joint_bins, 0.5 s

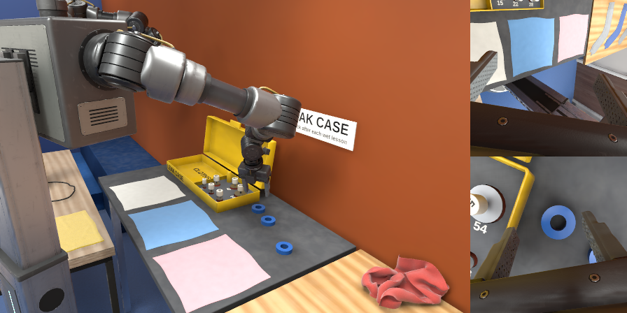R joints 66 34 -95 84 -50 -27 115, 588 -237 881, 33 9 -94, 27 -96 0, 72. L joints 117 40 -117 95 -44 48 131, 535 176 1257, -16 -63 -76, -47 -63 62, 110. Torso joints 890. Base. Camera -350 -877 1427, 74 59 -34, 63 -78 1

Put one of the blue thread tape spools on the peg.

109 118 125 96 156 134 103 168 128 128 128 129 128 127 129 255 128 128 128 128
